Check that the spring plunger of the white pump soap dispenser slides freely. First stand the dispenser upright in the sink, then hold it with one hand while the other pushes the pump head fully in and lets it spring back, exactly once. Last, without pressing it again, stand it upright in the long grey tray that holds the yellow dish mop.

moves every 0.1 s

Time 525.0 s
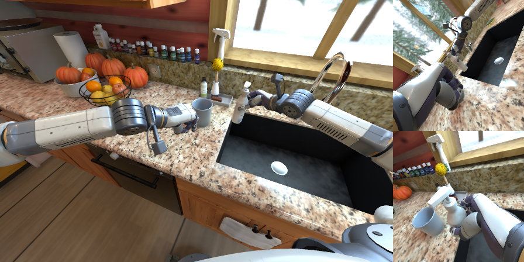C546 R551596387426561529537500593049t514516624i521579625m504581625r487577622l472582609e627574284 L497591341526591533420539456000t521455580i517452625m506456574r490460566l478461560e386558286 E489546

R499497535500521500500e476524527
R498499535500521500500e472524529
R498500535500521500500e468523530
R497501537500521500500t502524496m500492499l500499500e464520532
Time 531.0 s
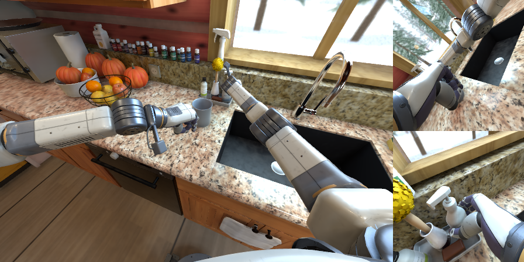C546 R548613453469564570592500540053t516513625i521581626m504582625r487578622l472576609e557578328 L497591340527591533420540456000t521455580i517452625m506456574r490460566l478461560e386558286 E489546

Rt499484499i500516500m500515500r500517500l500520497
Rt499484499i500512500m500512500
R499500500t499490499
Rt500498500m500501500
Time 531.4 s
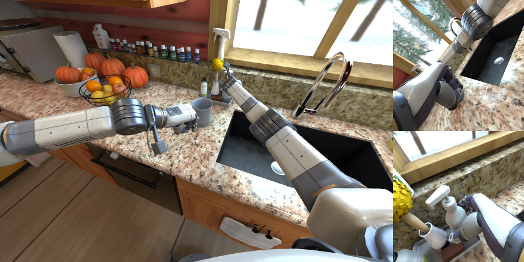C546 R548614452469564570592500540082t515498624i521594626m504595626r487594622l472595606e556578327 L497591340527591533420540456000t521455580i517452625m506456574r490460566l478461560e386558286 E489546

hold
R501499499
R504495492t500501500
R509490483e542517490
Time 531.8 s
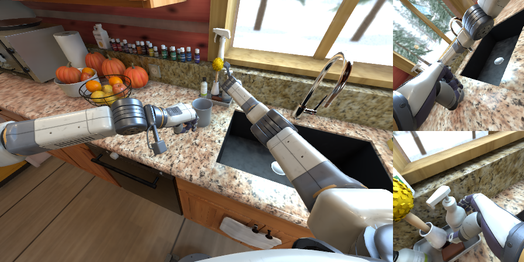C546 R548613451469564570592500540081t515499624i521594626m504594626r487594622l472596606e560580327 L497591340527591533420540456000t521455580i517452625m506456574r490460566l478461560e387558286 E489546

R514485471
R516483463
R513482457
R507481455
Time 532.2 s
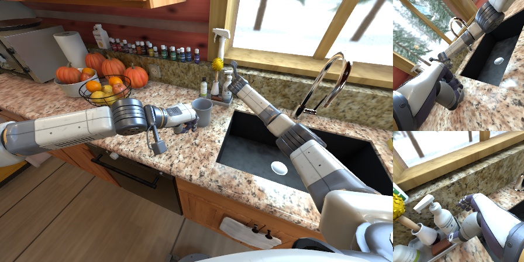C546 R554607438470564571592500540080t515499624i521594626m504594626r487595622l472596606e580588319 L497591340527591533420540456000t521455580i517452625m506456574r490460566l478461560e386558286 E489546

R499483458
R494486464e525503486
R491489471
R491492477
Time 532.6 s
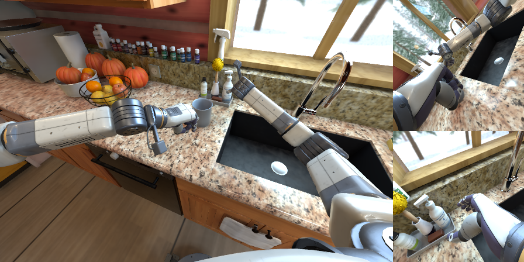C546 R553601423470564571592500540080t515499624i521594626m504594626r487595622l472596606e592590313 L497592340527591533420540456000t521455580i517452625m506456574r490460566l478461560e386558286 E489546

R494496486
hold
hold
R500500500
